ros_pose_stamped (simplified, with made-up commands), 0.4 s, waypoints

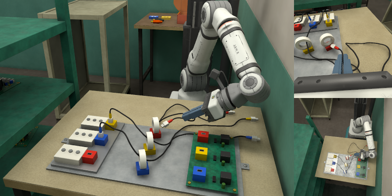R 560 16 64, -6 -83 -56, -100 7 0, 3. Base. Camera 1337 72 519, -87 -21 -45, -23 97 0
pose: {position: {x: 0.5595, y: 0.0165, z: 0.0636}, orientation: {x: 0.601, y: -0.646, z: 0.319, w: 0.346}}
gripper: {position: 0.0028}
base: {forward: 0.0000, left: 0.0000, turn_left: 0.000}

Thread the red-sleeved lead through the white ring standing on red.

pose: {position: {x: 0.5676, y: 0.0092, z: 0.0676}, orientation: {x: 0.601, y: -0.646, z: 0.319, w: 0.346}}
gripper: {position: 0.0000}
base: {forward: -0.0001, left: 0.0000, turn_left: 0.000}
